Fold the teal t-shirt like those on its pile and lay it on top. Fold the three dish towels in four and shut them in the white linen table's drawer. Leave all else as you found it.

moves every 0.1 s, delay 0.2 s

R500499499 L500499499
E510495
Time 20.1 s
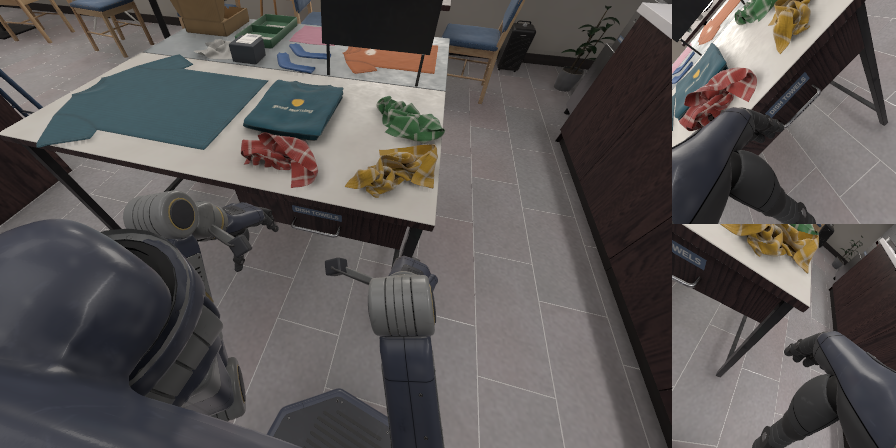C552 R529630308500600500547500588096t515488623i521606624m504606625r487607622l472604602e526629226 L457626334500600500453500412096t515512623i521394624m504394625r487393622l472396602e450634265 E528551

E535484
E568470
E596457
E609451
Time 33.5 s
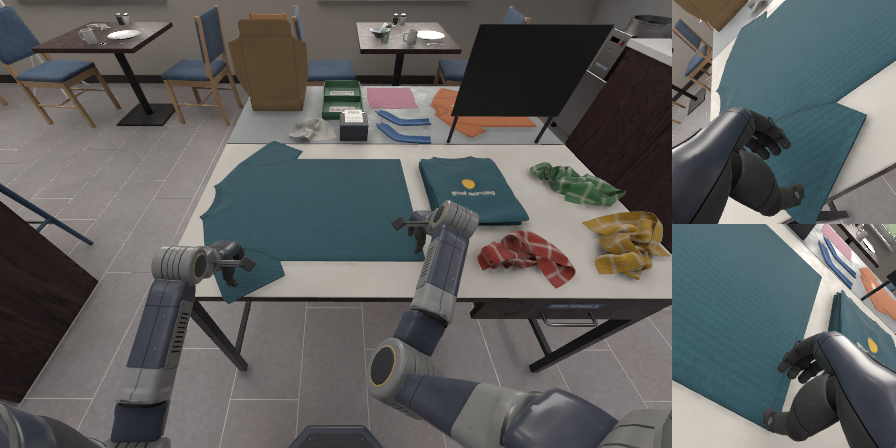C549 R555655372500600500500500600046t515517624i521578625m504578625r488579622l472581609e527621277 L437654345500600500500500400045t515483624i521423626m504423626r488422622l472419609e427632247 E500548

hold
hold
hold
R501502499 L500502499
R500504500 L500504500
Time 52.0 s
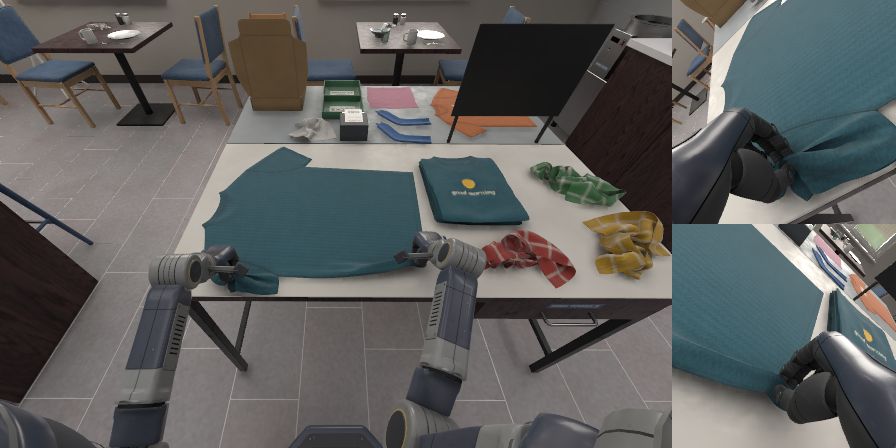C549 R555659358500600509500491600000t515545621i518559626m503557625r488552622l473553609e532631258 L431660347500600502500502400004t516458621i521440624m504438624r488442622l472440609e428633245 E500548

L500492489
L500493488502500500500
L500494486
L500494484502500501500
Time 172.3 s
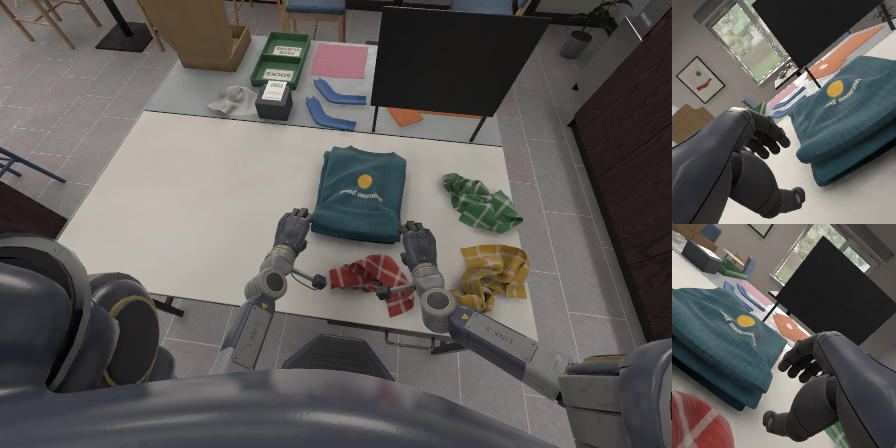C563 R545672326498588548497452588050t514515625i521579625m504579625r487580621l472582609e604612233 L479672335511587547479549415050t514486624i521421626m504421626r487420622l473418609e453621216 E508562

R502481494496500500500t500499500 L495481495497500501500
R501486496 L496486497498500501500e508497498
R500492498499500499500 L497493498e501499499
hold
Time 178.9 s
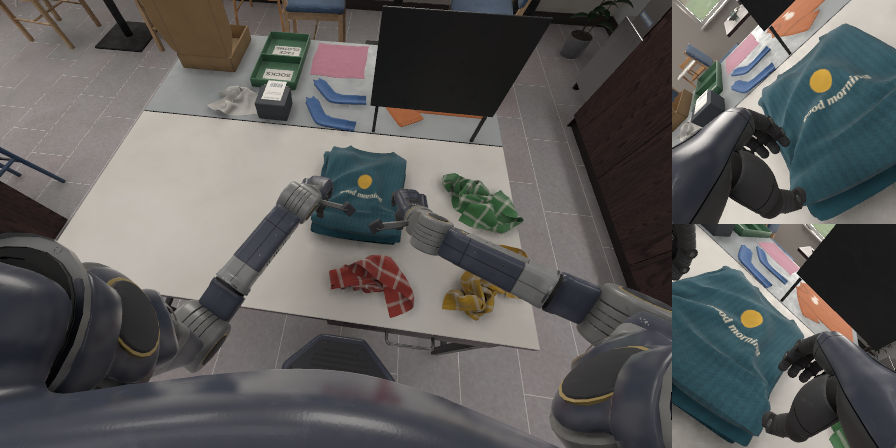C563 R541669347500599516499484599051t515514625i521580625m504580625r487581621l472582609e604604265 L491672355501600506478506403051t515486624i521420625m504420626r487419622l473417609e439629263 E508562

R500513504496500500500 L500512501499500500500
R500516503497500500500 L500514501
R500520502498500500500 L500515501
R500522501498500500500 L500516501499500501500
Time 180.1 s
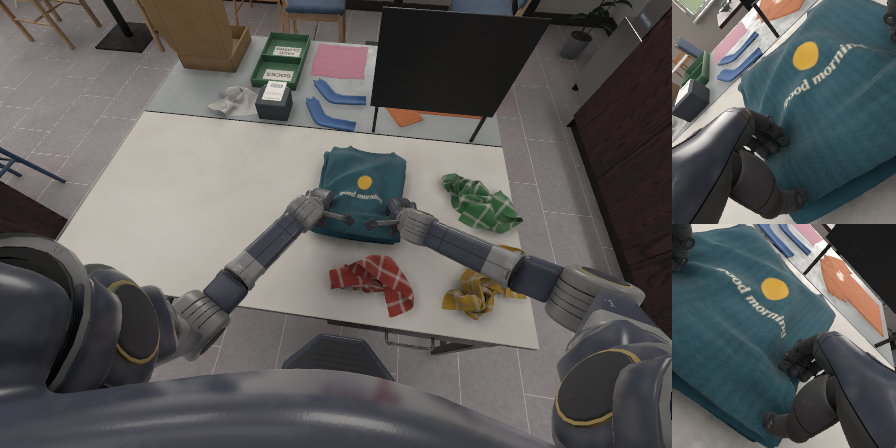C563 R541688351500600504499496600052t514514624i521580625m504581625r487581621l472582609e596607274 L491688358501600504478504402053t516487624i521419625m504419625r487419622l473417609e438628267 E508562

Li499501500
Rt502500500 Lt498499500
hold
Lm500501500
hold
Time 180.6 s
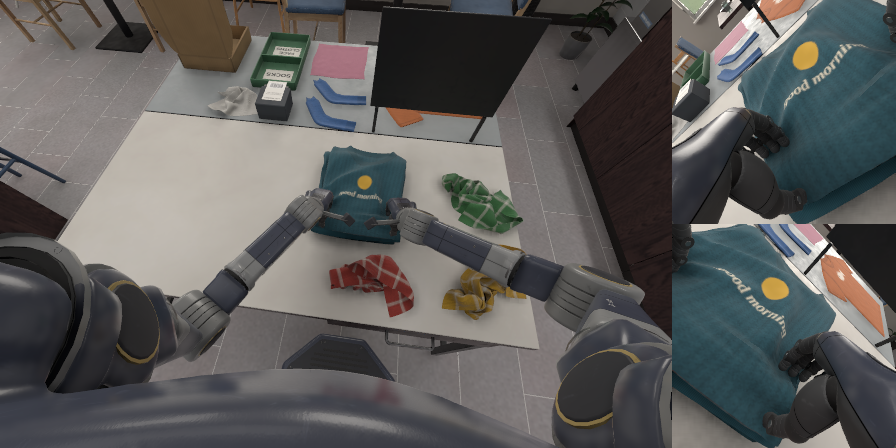C563 R541688351500600503499497600052t514513624i521581625m504581625r488581621l472582609e596607274 L491688358501600504478504402053t516487624i521419625m504419625r487419622l473417609e438628267 E508562

Lt498498500i500501500
Rm500499500r500500501
Rt502500501i500499501
Rr499500500 Lm501502501
Rr499499500
Rm500498500
Rr500499500
Rt503500500i500500499 Li501501500
hold
R500502498 L499501498
R500495498 L499494498
R500486498r501500499 L499485498m500502500
R500474499 L499474498i499500500m499501500
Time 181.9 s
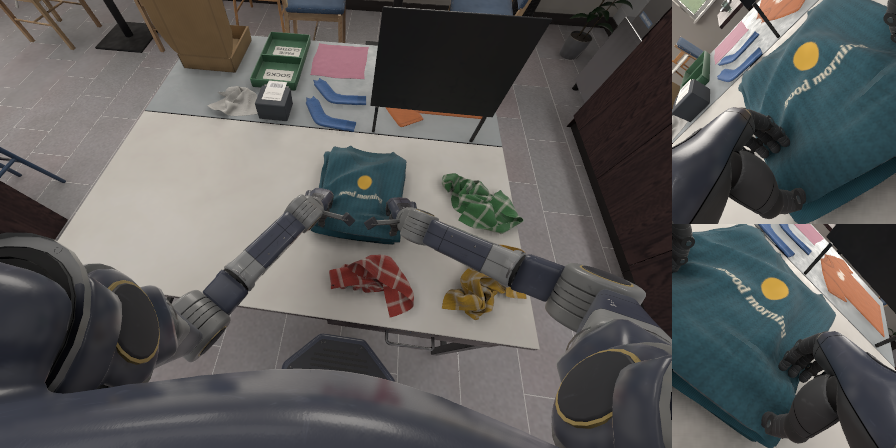C563 R541688350500600503499497600052t516513624i521581625m504580625r487581622l472582609e596607273 L491688357500600504478504402052t514487624i522420625m505420626r487419622l473417609e438628267 E508562

R500468498t499500500m500501500e512486504 L499469498500501500500t501500500m499499500
R502469497500499500500t498500500 L499469497500503500500t501501500
R506472497499497500500r500500501 L498471497499504500500
R511473496499496500500 L497473496499505500500t501501500e493497505
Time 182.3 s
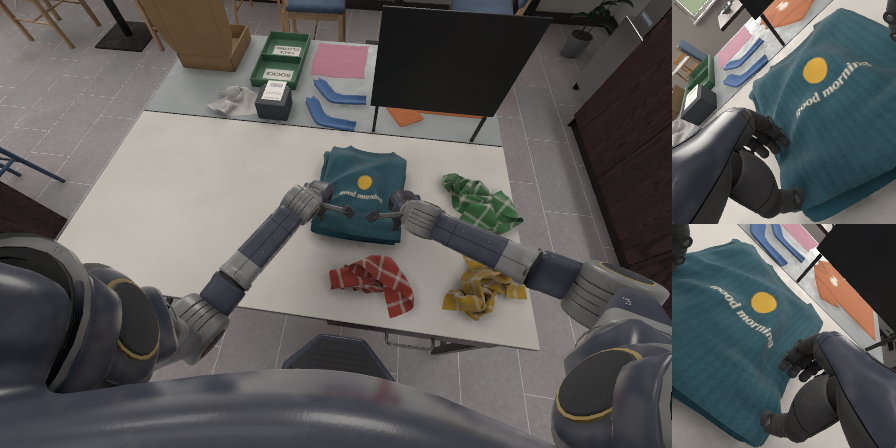C563 R541677349500600504499496600052t517513624i521580625m504579625r488581621l472582609e600603273 L491677356500600503477503403050t514486624i521420625m504421626r487419622l473417609e438629265 E508562

R515475494499496500500 L495475494499506500500
R520476492498496500500 L493476491499505500500
R524477490498496500500 L492477488499505501500
R528478489499497499500e523472488 L491478487499505501500
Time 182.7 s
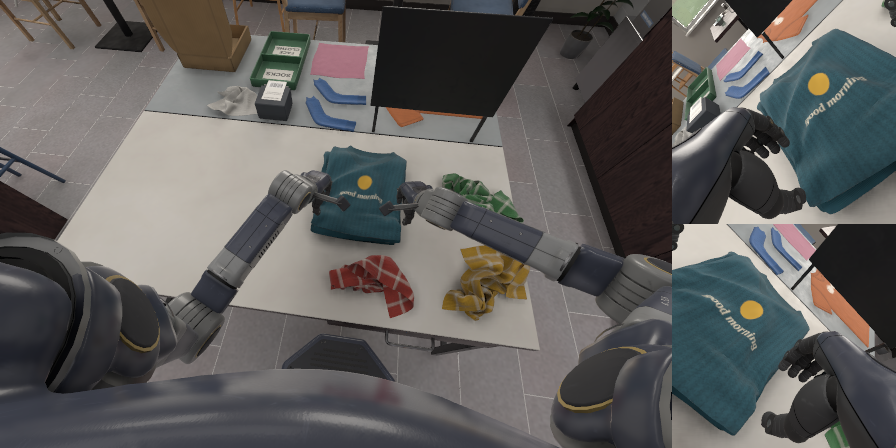C563 R547665348500600502493498600052t515513624i521580625m504580625r488581622l472582609e607596272 L489665354501600502470502405052t515487624i521420625m504420626r487419622l473417609e436628265 E508562

R528481490499497500500 L492482488499505500500
R523486492499497500500 L493487490499504500500
R515491494 L494492493499502500500
L497496497499501500500
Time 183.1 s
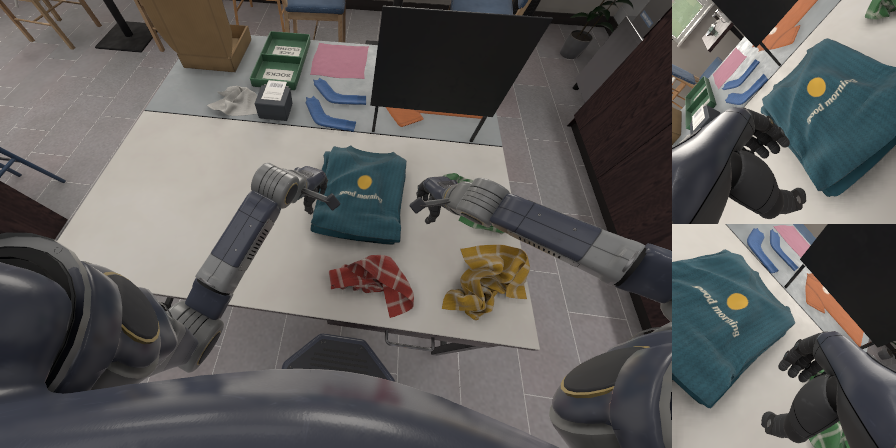C563 R559656344500600500488500599052t515513624i521580625m504580625r488581622l472582609e617584266 L486656350500600501463501407052t515487624i521420625m504420626r487419622l473417609e436629262 E508562

hold
hold
hold
L499500498 B500498500
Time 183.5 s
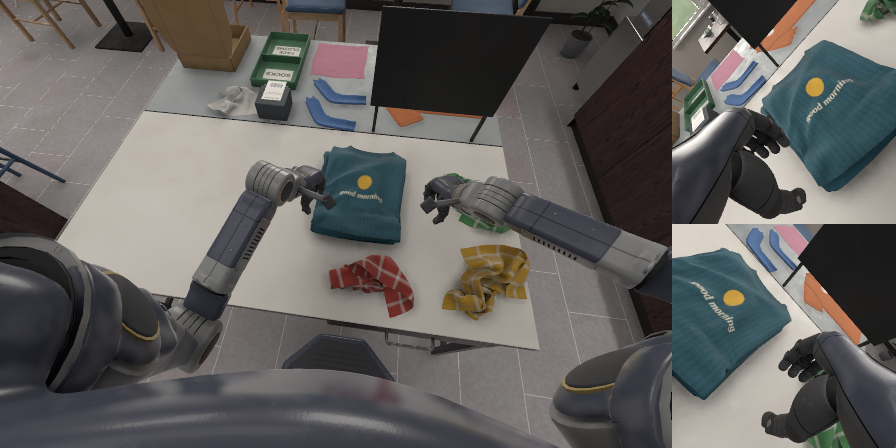C563 R562655343500600500487500599052t515513624i521580625m504580625r488581622l472582609e620581264 L485655349500600500461500408052t515487624i521420625m504420626r487419622l473417609e436629262 E508562

B502490500
B504478500
B506467500
B508457500
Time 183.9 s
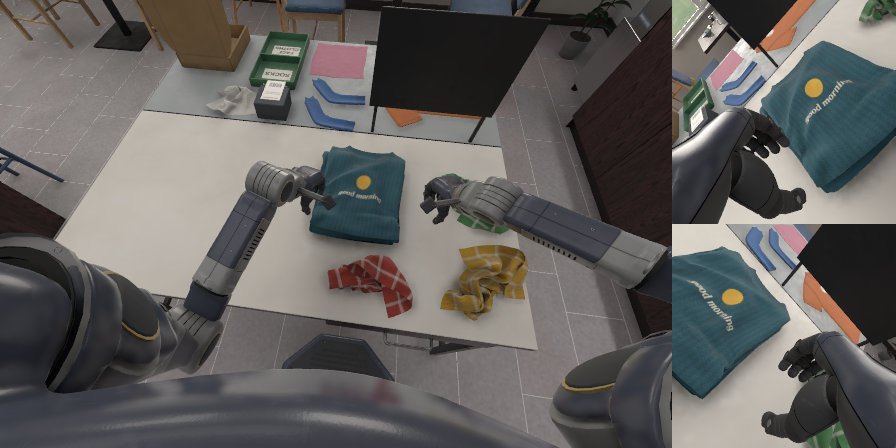C563 R562655343500600500488500599052t515513624i521580625m504580625r488581622l472582609e621581264 L485655348500600500461500408052t515487624i521420625m504420626r487419622l473417609e438629261 E508562

R506501499 B510449499
B510445499
B510444500
B510445500
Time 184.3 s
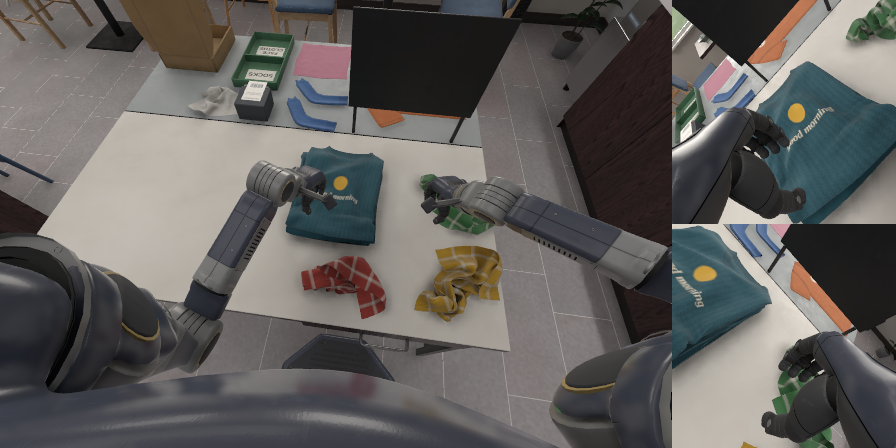C563 R562655343500600500488500599052t515513624i521580625m504580625r488581622l472582609e617581263 L485655348500600500461500408052t515487624i521420625m504420626r487419622l473417609e433629261 E508562

B510448500
B509454500
B507462500
B505471499
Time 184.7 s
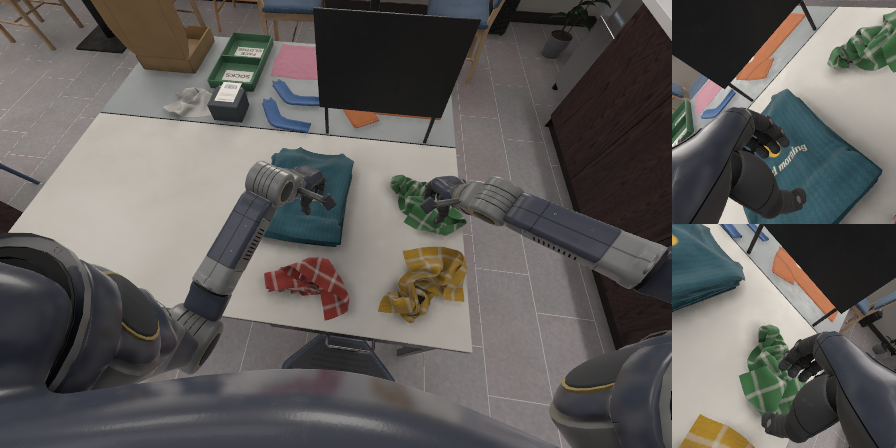C563 R561655343500600500488500599052t515513624i521580625m504580625r488581622l472582609e616581264 L484655348500600500461500408052t515487624i521420625m504420626r487419622l473417609e433629261 E508562

B503483499
hold
hold
hold
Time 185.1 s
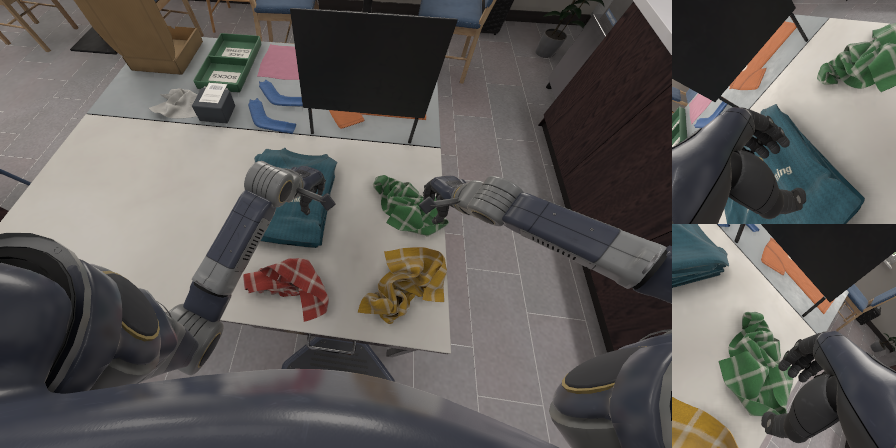C563 R560655343500600500487500599052t515513624i521580625m504580625r488581622l472582609e617581264 L483655348500600500461500408052t515487624i521420625m504420626r487419622l473417609e434629261 E508562

hold
hold
hold
hold
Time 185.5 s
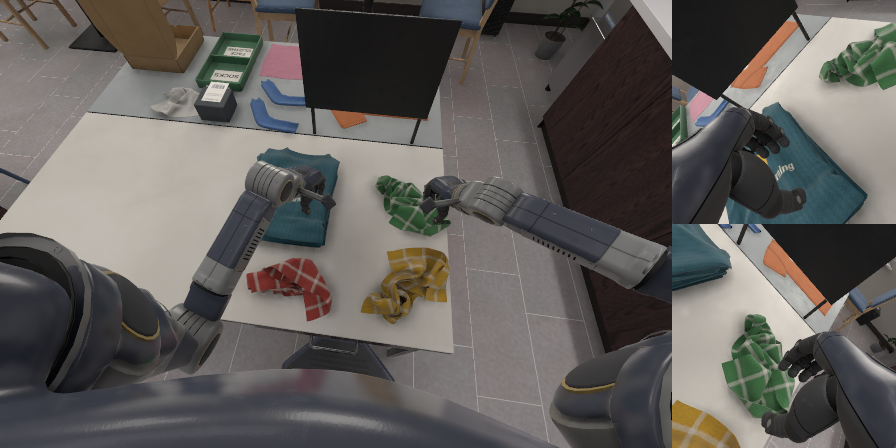C563 R562655343500600500488500599052t515513624i521580625m504580625r488581622l472582609e621581264 L485655348500600500461500408052t515487624i521420625m504420626r487419622l473417609e437629261 E508562

hold
hold
hold
R499502499 L499503499
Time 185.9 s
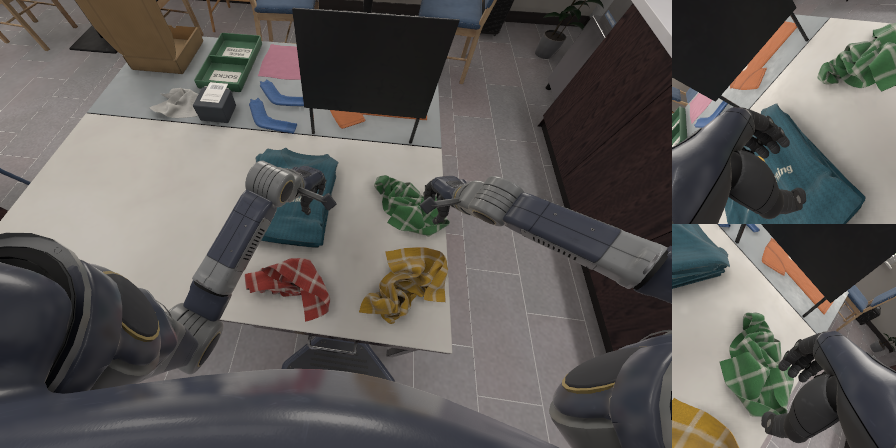C563 R562655343500600500488500599052t515513624i521580625m504580625r488581622l472582609e619581264 L485655348500600500461500408052t515487624i521420625m504420626r487419622l473417609e436629261 E508562

R500509499e499509501 L500509499e499509501
R500518499e500518501 L500517499e499518502
R500524499e499523501 L500523499e500522501
R499524499e499524501 L499525499e501521499
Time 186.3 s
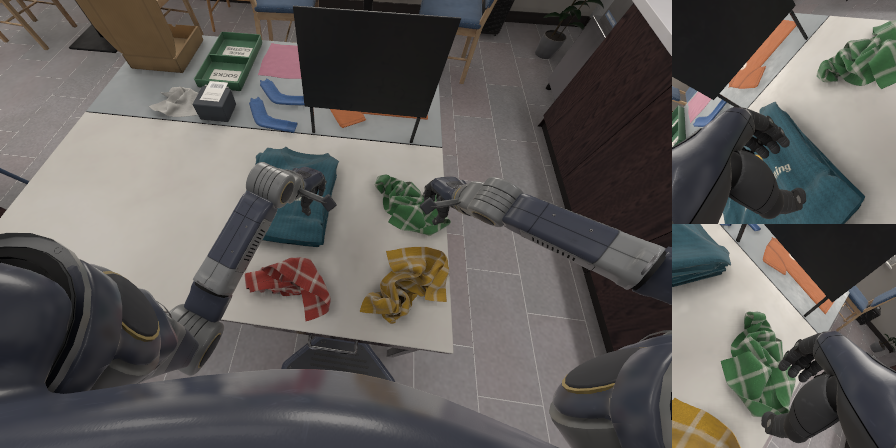C563 R562655343500600500487500599052t515513624i521580625m504580625r488581622l472582609e619580264 L485655348500600500461500408052t515487624i521420625m504420626r487419622l473417609e436628261 E508562

R499522499e499522501 L499522499e500520500
R499519499e500520501 L499518499e499519502
R499518499e500519501 L499518499e499519502
R499517499e500518501 L499517499e498519503
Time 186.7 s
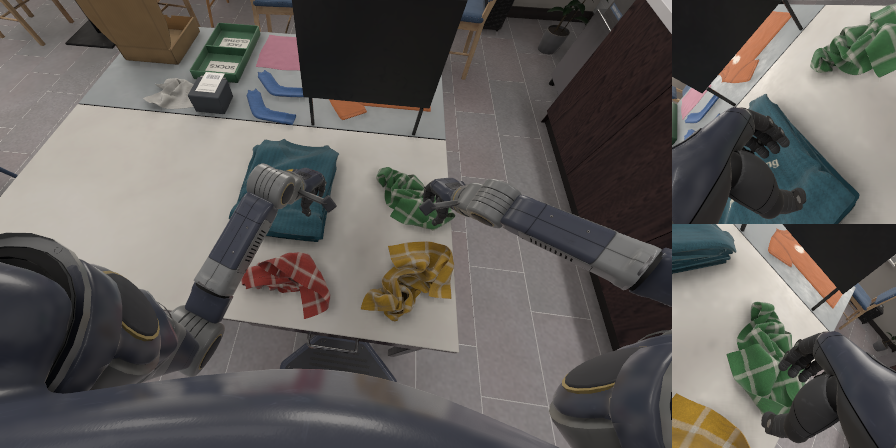C563 R562657343500600500488500599052t515513624i521580625m504580625r488581622l472582609e619581264 L485657348500600500461500408052t515487624i521420625m504420626r487419622l473417609e437628260 E508562

R500512499e501514501 L500512499e497518505
hold
hold
hold
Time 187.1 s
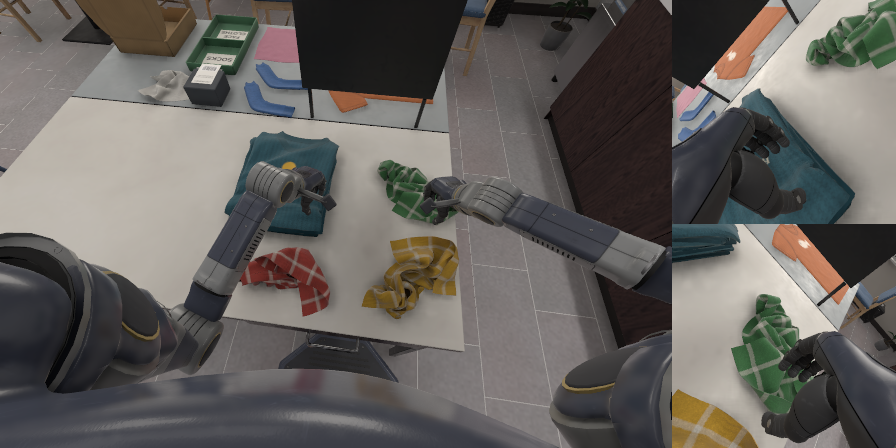C563 R562655343500600500488500599052t515513624i521580625m504580625r488581622l472582609e619580264 L485655348500600500461500408052t515487624i521420625m504420626r487419622l473417609e436628261 E508562

hold
hold
R503498497t500499500i500501500m500501500r500501500l500501500 L506500500500504500500
R507496493501500500500t500498500i500502500m500502500r500502500l500502500 L515500501500508500500
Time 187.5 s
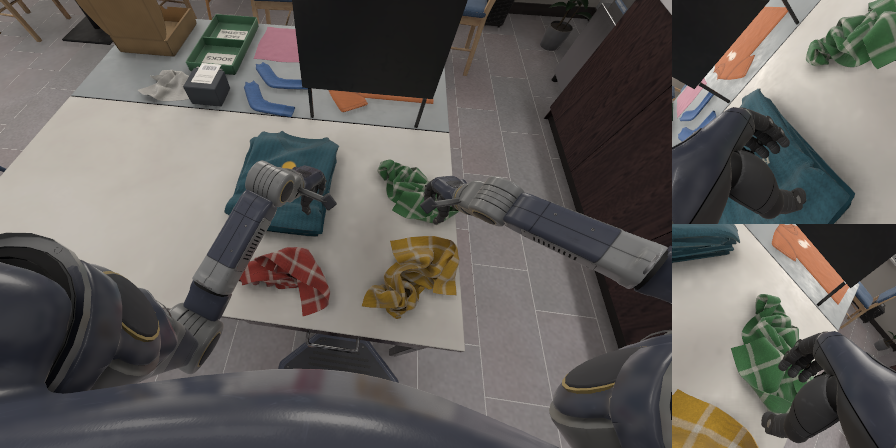C563 R562655343500600500488500599052t515513624i521580625m504580625r488581622l472582609e620581264 L485655348500600500461500408052t515487624i521420625m504420626r487419622l473417609e436629261 E508562

R512493489502500500500 L525500502500512500500
R515491487502500500500t500498500i500502500m500502500r500502500l500502500 L531500503501515499500t500499500l500501500
R517489485502500500500 L534499503501516499500
R517488484503500501500t500498500i500502500m500502500r500502500l501502500 L534499503501516500500
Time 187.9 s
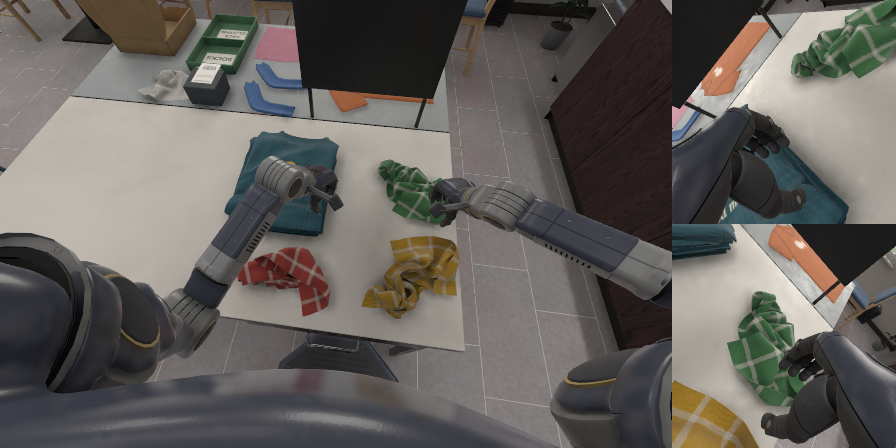C563 R566653340500600502488498599055t515512624i521582625m504582625r488582622l472584609e622580259 L493655349500600500449500414052t515487624i521420625m504420626r487419622l473417609e434627267 E508562

R517488484 L533499504501517499500
R517487483502499500500t500497500i500502500m500503500r500502500l500502500 L533500503500517499500i500501500m500501500r500501500
R517486483503499500500t500498500m500502500e507480476 L533500503500517499500
R517485482t500497500i500503500m500503500r500503500l500502500 L533500504501516499500
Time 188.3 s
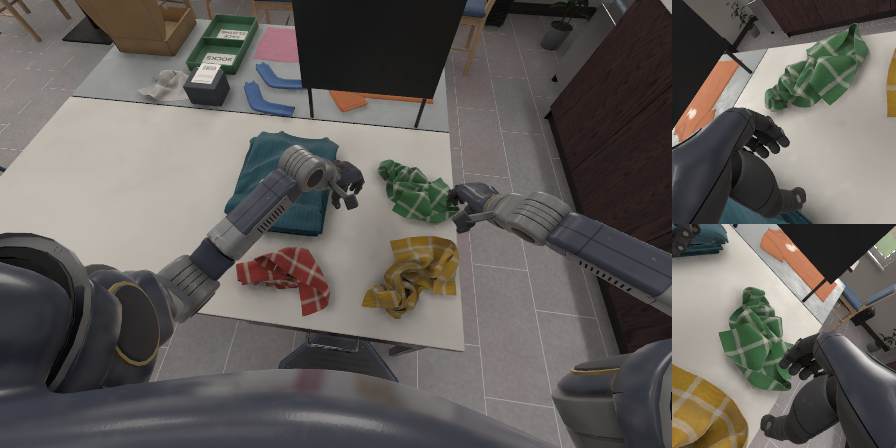C563 R574648333499600505487495599059t515510624i521584625m504584625r488584622l473587609e625575248 L508655352500600501429501430051t515486624i521420625m504420626r487419622l473418609e433623281 E508562

R517484482502500500500i500502500 L532502504501516499500
R517483481503500500500t500497500i500503500m500503500r500503500l500502499 L532505503500516499500e514483527
R517482480503500501500 L532510504500516499500
R517480479503500501500t500497500i500503500m500503500r500503500l500503499 L532515504501516498500
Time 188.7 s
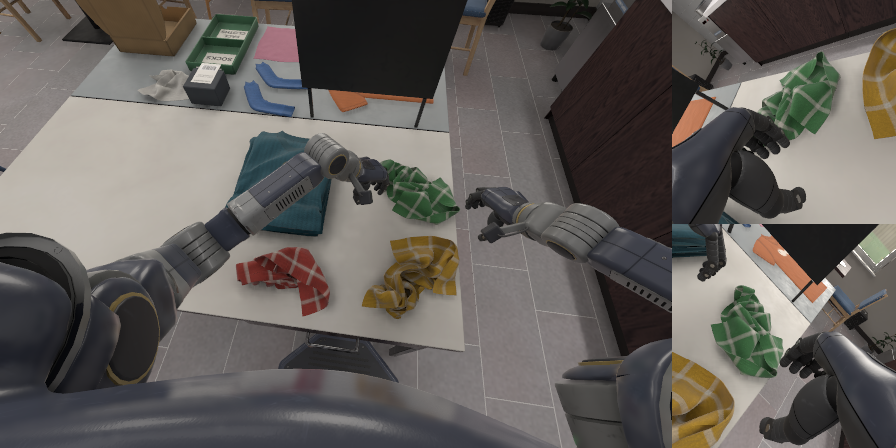C563 R582641326499600510487490599065t515507624i521587625m504587625r488587622l472589609e628566236 L523656353501600501413501450050t515486624i521421625m504421626r487420622l473418609e437616294 E508562

R516479479504500500500 L532520504501515498500
R515478479503500500500t500497500i500502500m500502500r500503500l500505498 L531523504501515499500
R513482482502500500500t500498500 L525520502501512499500
R509487487502500500500 L517514501500509499500
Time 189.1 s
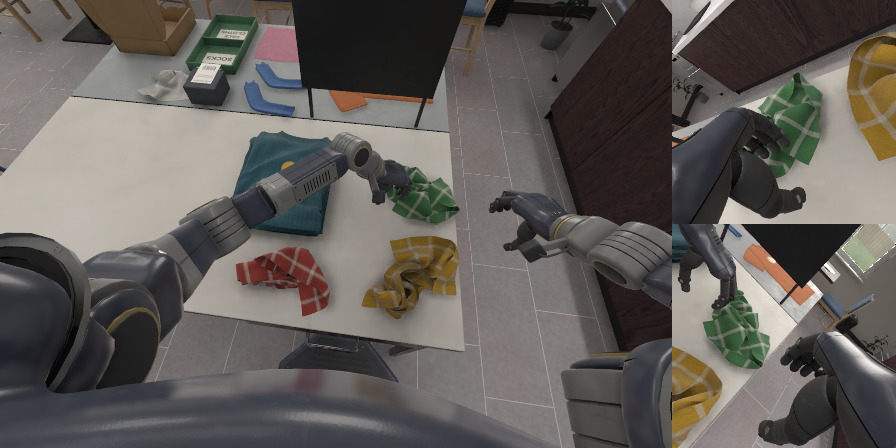C563 R589632317498599515487485598070t515504624i521589625m504590625r488590622l472591609e627554222 L538663356502600500404502472050t515486624i521421625m504421626r487420622l473418609e447609304 E508562

R504493493 L507508500
R500497498l499503499
L498500499
hold
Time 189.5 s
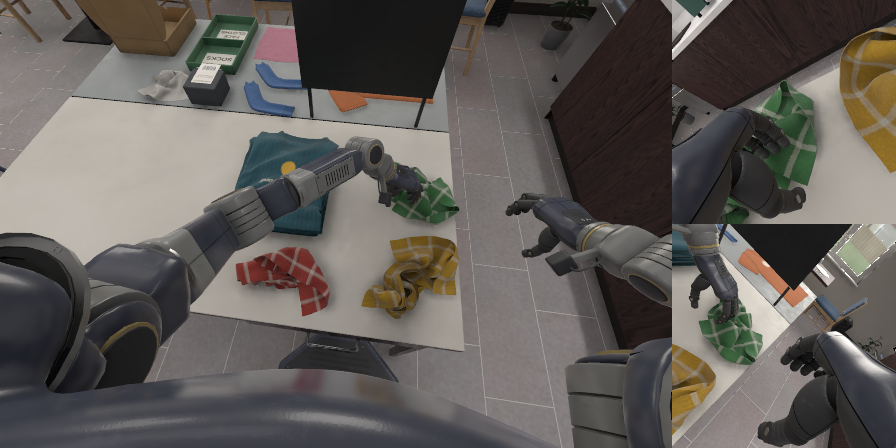C563 R593627313498598517487482598073t515503624i521590625m504590625r488592622l474589609e624542216 L545669357503600500401503483050t515486624i521421625m504421626r487420622l473418609e458606307 E508562

L499500499
L499502498500502500500
L499505498500505500500
L499508498501508500500
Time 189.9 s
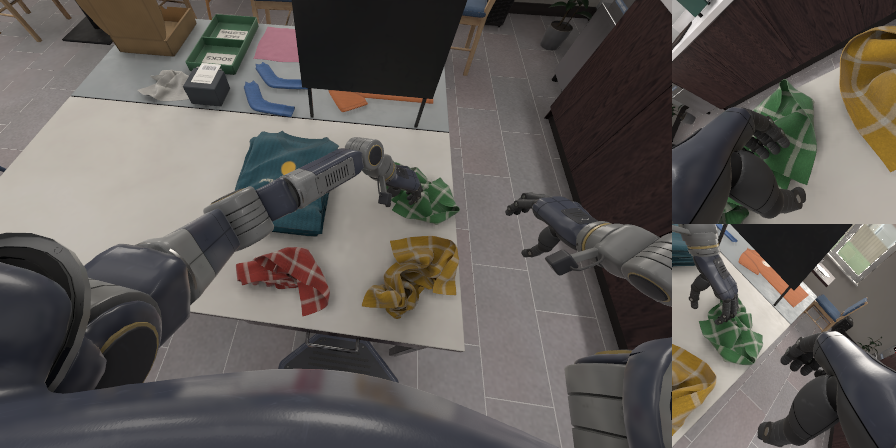C563 R593627313498598517487483598073t515503624i521590625m504590625r488592622l473591609e624542217 L545669357503600500401503483050t515486624i521421625m504421626r487420622l473418609e458606307 E508562

L498511497500509500500
L498512497500510499500
L499511498500510500500
L499511499500507500500
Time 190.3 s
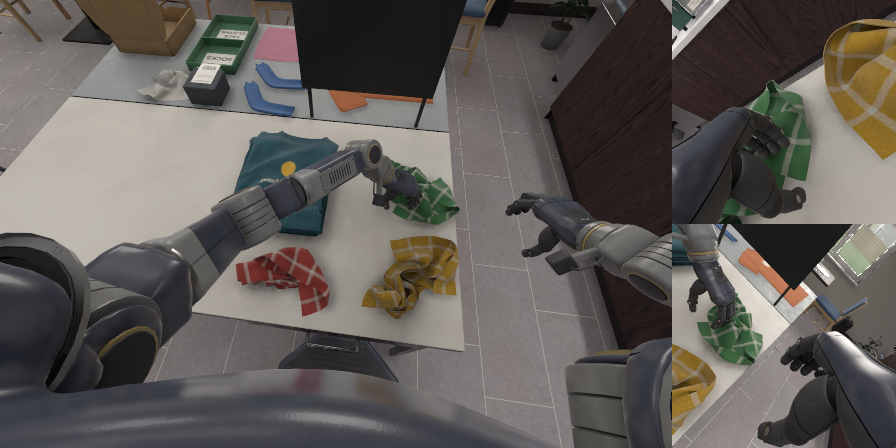C563 R593627313498598517487483598073t515503624i521590625m504590625r488592622l473591609e624542217 L544673356503600500400503495050t515486624i521421625m504421626r487420622l473418609e461605307 E508562

L499511499
L498509499
L499506499
hold
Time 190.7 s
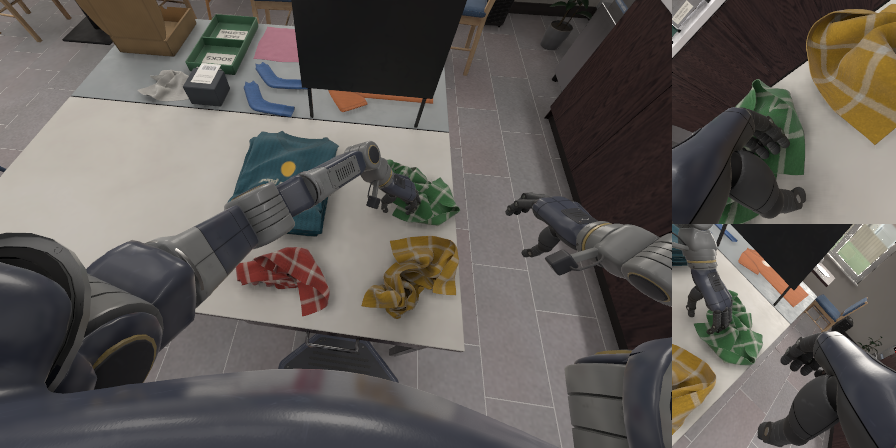C563 R593627313498598517487483598073t515503624i521590625m504590625r488592622l473591609e624542217 L544679356503600499400503504050t515486624i521421625m504421626r487420622l473418609e467603307 E508562

hold
hold
Lt499496500i500502500m500502500r500502500l500502500
L500503498t500495500r500507500l500507500
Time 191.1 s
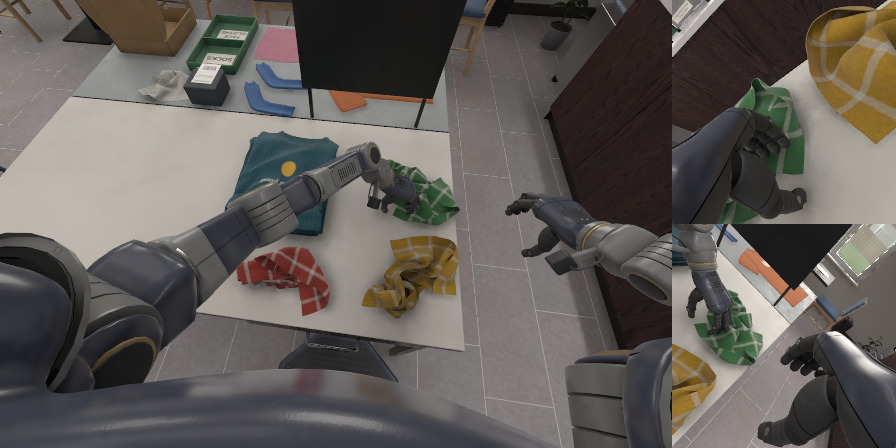C563 R593627314498598517487483598073t515503624i521590625m504590625r488592622l473591609e625542217 L545679356503600500400503504051t516487624i521421625m504421626r487420622l473418609e469602307 E508562

L501503498t500489499i500505499m500503499
L501503498t500487499i500505499m500503499r500505500l500505500
L501503498t500482497i500507499m500504499r500503500
L501503498t500488499i500505500m500504500r500503500l500503500
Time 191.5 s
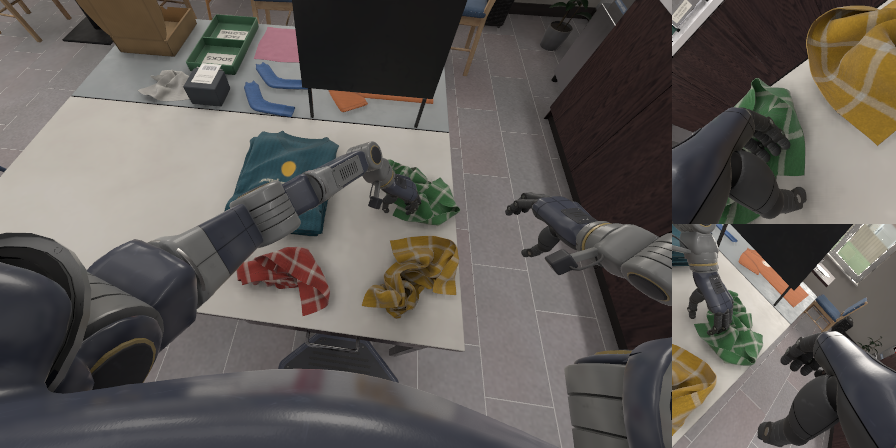C563 R593627314498598517487483598073t515503624i521590625m504590625r488592622l473591609e625542217 L546679356503600500400503504045t516484624i521425625m504424625r487426622l472424609e470602307 E508562

L501503498t501488498i500507500m500505500r500504500l500504500
L501502498t500495499m500505500r500505500l500505500
L500502498t500491498i500507499m500506500r500505500l500505500
L500502498t500492499i500506499m500505500r500504500l500505500
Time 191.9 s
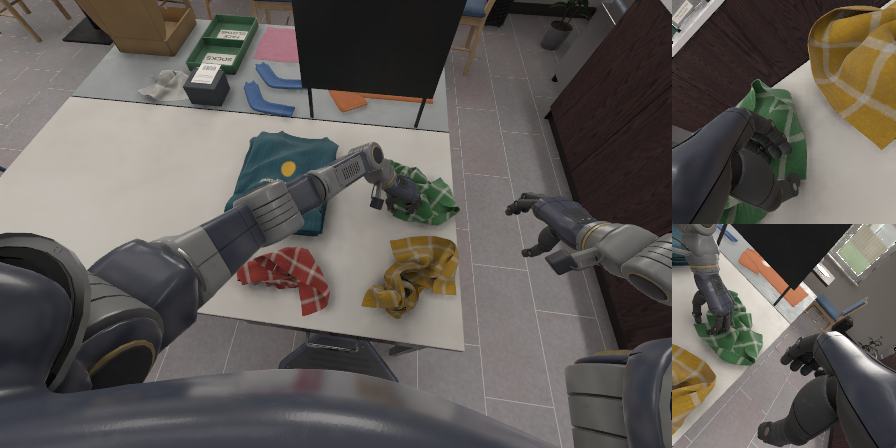C563 R593627313498598517487483598073t515503624i521590625m504590625r488592622l473591609e625542217 L547680356503600500400503504023t516469622i521432625m504429624r487431622l472428609e472601307 E508562

L500502498t501493499i500506499m500505500r500504500l500504500
L500502498t501495499i500505499m500504500r500504500l500504500
Lt500496499i500504499m500504500r500504500l500504500
L499502498t500496499i500503500m500504500r500503500l500504500
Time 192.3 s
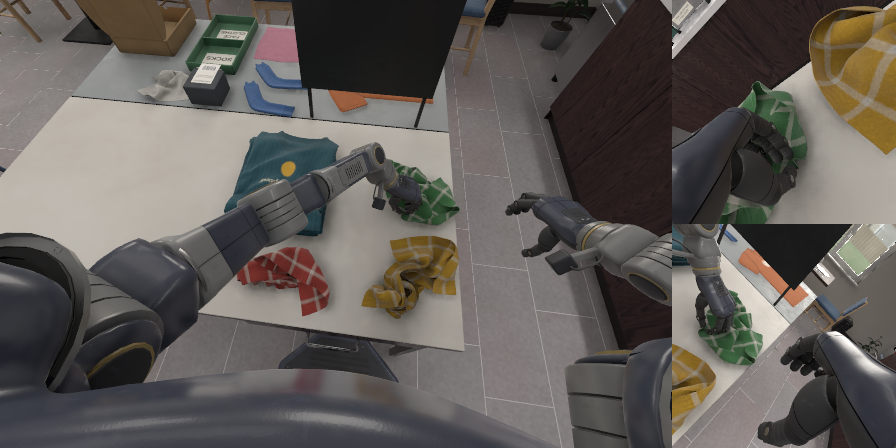C563 R593627313498598517487483598073t515503624i521590625m504590625r488592622l473591609e624542217 L548680356504600500400504504009t516461621i521439624m504435624r487436621l472433609e473601307 E508562

L500502498i500503500r500503500l500503500
L500501498500500501500t500497499m500502500l500503500
L500501498t500496499i500503499m500502500r500502501l500503500
L500502498t500495499i500504499r500502501
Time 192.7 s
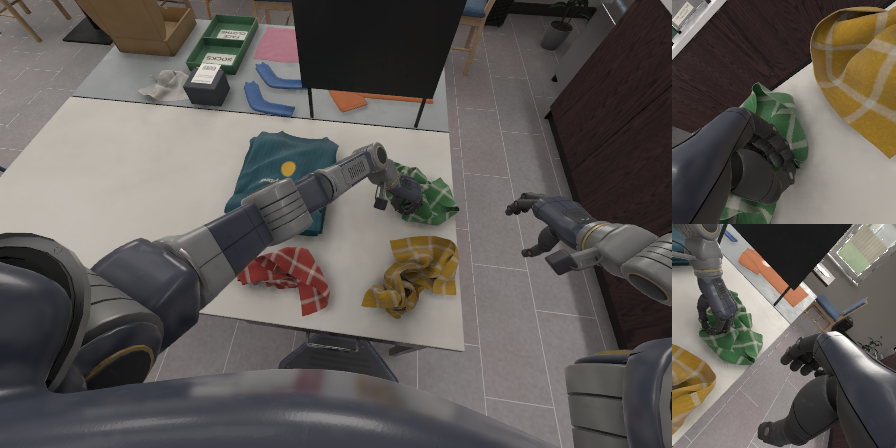C563 R593627313498598517487483598073t515503624i521590625m504590625r488592622l473591609e624542217 L549680356504600500400504504001t516458621i521443623m504441623r488441621l472439609e475600307 E508562

L500502497m500502500
L500502497t500495498r500501500l500501500
Lt500494498i500505499m500502501l500502500
hold
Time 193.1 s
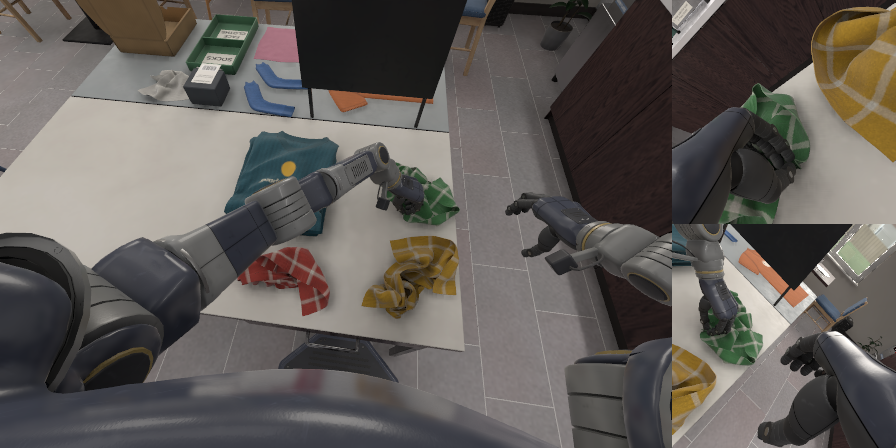C563 R593627313498598517487483598073t515503624i521590625m504590625r488592622l473591609e625542217 L550680356503600500400503504000t516458621i521443624m504443623r488445621l472441609e477599307 E508562

Lt500493498r500500501
Li500506499m500502500r500501501l501502500
Lt500492497
Li499506498r500501500
Lt500491497i499506498m500502500r500501500l500501500
Ll500501500
Lm500502499
Lt501490497i500507498m500503499r500501500l500501500
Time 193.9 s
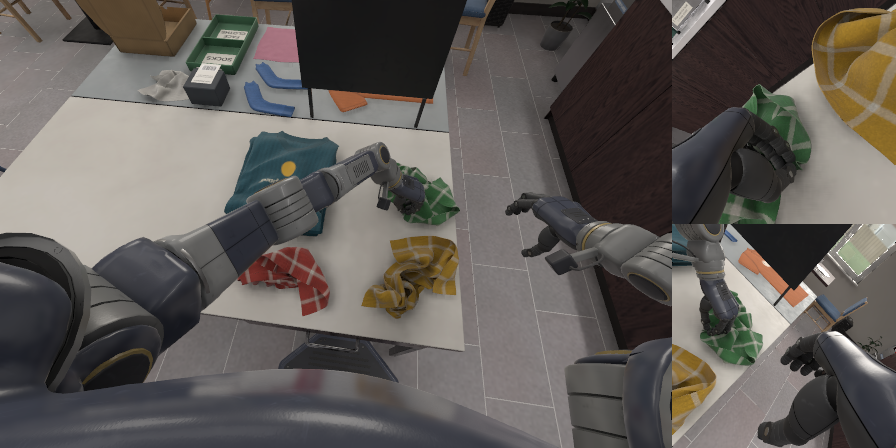C563 R593627314498598517487483598073t515503624i521590625m504590625r488592622l473591609e625542217 L551680356504600500400504504000t516458622i521444625m504445624r488447622l473445610e478598307 E508562

L496500498
L496496499
L497489499500500500500t501490496i499509497m501503499r500501500l500501500
L498482499t500490496m501503499r500502500l500502500
L497478499
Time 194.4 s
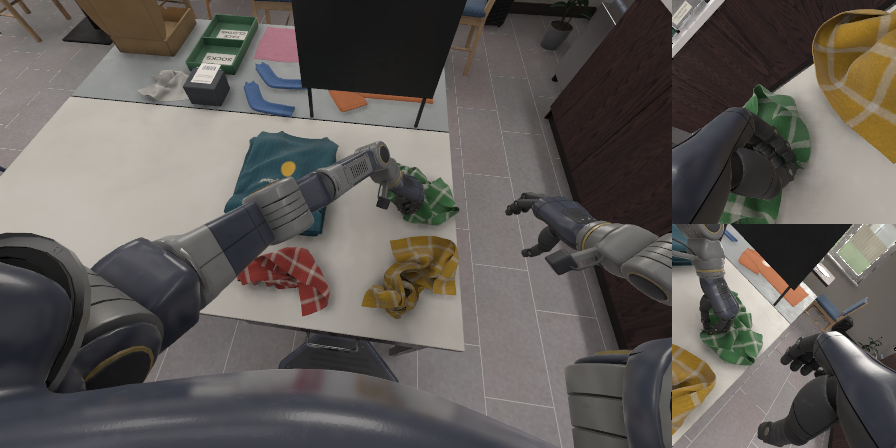C563 R593627313498599517487483598073t515503624i521590625m504590625r488592622l473591609e624542217 L550678356503600500400503504000t516457622i521444625m504446624r488448622l472446610e476599307 E508562

L497477500e486498507
L497478500500499500500t501489496
L497478501500497499500
L497478501500495498500
